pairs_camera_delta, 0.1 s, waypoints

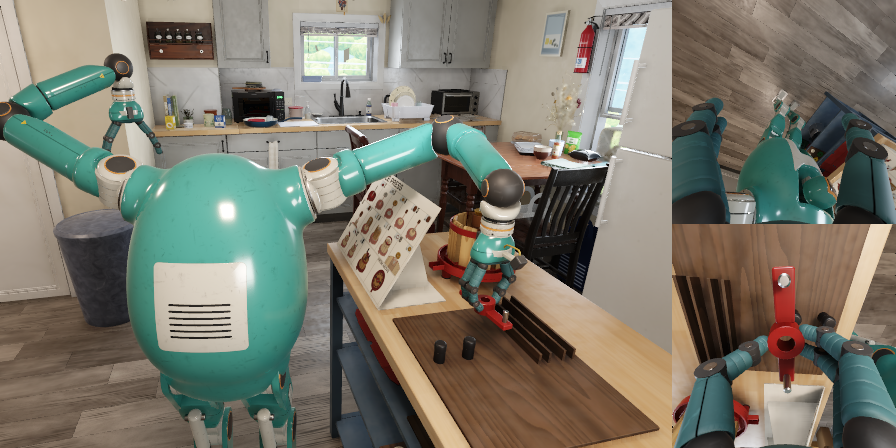R 304 153 879, -1 93 36, -93 12 -34, 29, tips 0 -23 144, 12 23 146, -12 22 146. L -593 -208 1265, 0 93 36, 76 -23 61, 126, tips 0 75 145, 12 -74 147, -12 -74 147. Base. Camera 605, 1 -93 -36

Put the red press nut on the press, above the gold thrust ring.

R: position x=+7 y=-22 z=+20 rotation rx=+0.3 ry=+2.5 rz=+0.8 grip=-14 thumb thumb_x=+0 thumb_y=+26 thumb_z=-12 index index_x=+0 index_y=-24 index_z=-8 middle middle_x=+0 middle_y=-24 middle_z=-9 | L: position x=+0 y=+0 z=+0 rotation rx=+0.0 ry=+0.0 rz=-0.1 | base forward=+0 left=+0 turn_left=+0.0
